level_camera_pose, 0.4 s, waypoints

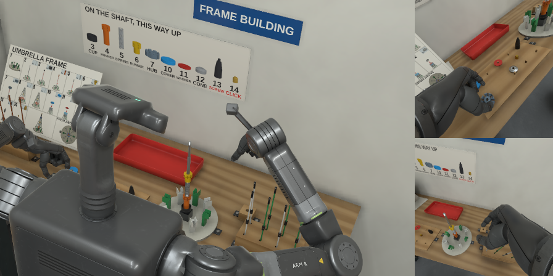R 136 866 1114, -42 87 26, 52 0 86, 11, tips 15 29 125, 16 66 126, 7 44 74, -10 40 66, -21 39 60. L -421 1180 1364, 19 96 -19, -73 0 -68, 29, tips 15 -16 124, 15 -77 126, 6 -44 74, -10 -40 66, -21 -39 60. Base. Camera 1247, 4 59 80, 100 -6 0
R534716529458587526552500586011t500500500i500500500m500500500r500500500l500500500 L395795591519596481427500432029t500500500i500500500m500500500r500500500l500500500 B500500500

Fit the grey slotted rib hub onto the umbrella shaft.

L392799592518596480426500433030l501500499
